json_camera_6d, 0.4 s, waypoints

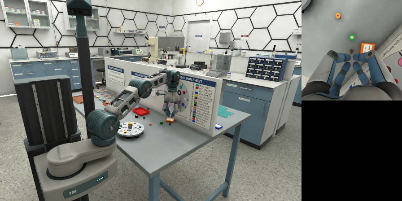R 135 91 1185, -2 95 32, 87 -14 47, 15, tips 0 -17 156, 18 0 155, 0 18 155, -18 0 155. Base. Camera 1407, 2 -94 -33
{"arm": {"position": [0.135, 0.091, 1.185], "rotation": [-0.486, -0.291, 0.824, 0.874, -0.141, 0.466], "gripper": 0.015, "thumb": [0.000, -0.017, 0.156], "index": [0.018, 0.000, 0.155], "middle": [0.000, 0.018, 0.155], "ring": [-0.018, 0.000, 0.155]}, "base": [0.000, 0.000, 0.000]}

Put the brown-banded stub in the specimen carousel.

{"arm": {"position": [0.136, 0.091, 1.186], "rotation": [-0.487, -0.288, 0.825, 0.874, -0.147, 0.464], "gripper": 0.020, "thumb": [0.000, -0.020, 0.158], "index": [0.020, 0.000, 0.158], "middle": [0.000, 0.020, 0.158], "ring": [-0.020, 0.000, 0.158]}, "base": [0.000, 0.000, 0.000]}
